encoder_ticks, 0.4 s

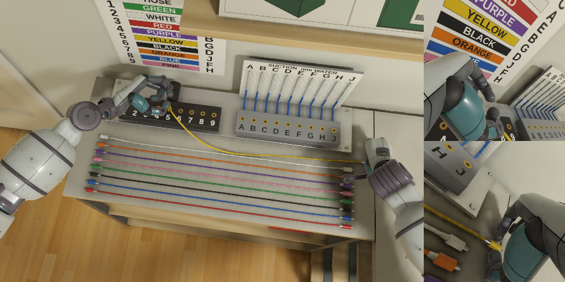R joints 130 58 -106 91 56 -58 45, 878 -439 4, -1 -24 -97, 100 -5 0, 8, tips 25 38 133, 27 78 135, 9 54 84. L joints 111 53 -79 80 132 -29 20, 934 195 132, 1 -91 -41, -100 -1 1, 3, tips 24 -42 133, 26 -75 135, 8 -54 93. Torso joints 292. Base. Camera 478 -9 1094, 34 6 -94, 16 -99 -1
3529,2711,847,3083,2681,1391,2556,8,25,38,133,27,78,135,9,54,84,3308,2647,1155,2959,3551,1721,2279,3,24,-42,133,26,-75,135,8,-54,93,292,0,0,2048

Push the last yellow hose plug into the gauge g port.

3531,2711,847,3084,2680,1388,2556,7,25,39,133,26,78,135,9,54,92,3308,2647,1155,2959,3551,1721,2279,3,25,-41,133,27,-76,135,8,-55,93,292,0,0,2048
